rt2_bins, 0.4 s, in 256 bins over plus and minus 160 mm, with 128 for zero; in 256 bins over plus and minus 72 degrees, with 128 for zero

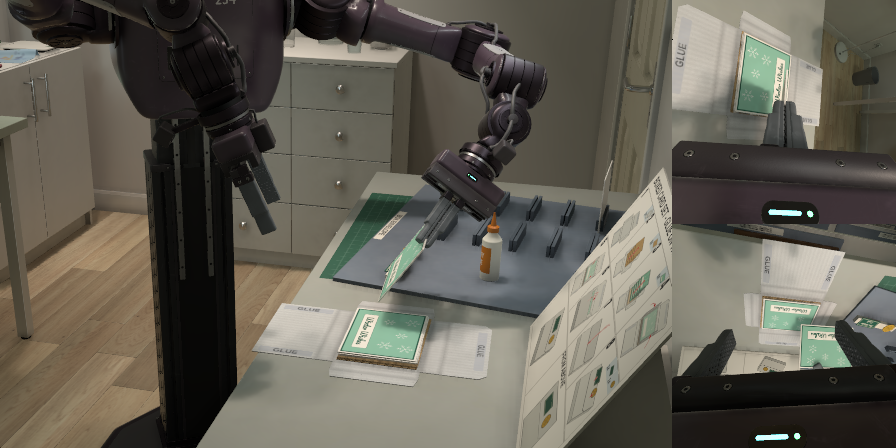R 527 3 203, 12 37 -92, -95 31 0, 110. L 531 239 135, 25 -69 -68, -42 -71 57, 1. Base. Camera 1597 -277 600, -88 31 -36, 33 94 2

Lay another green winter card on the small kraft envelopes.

0 128 128 128 128 128 128 0 171 79 116 128 128 128 255 128 128 128
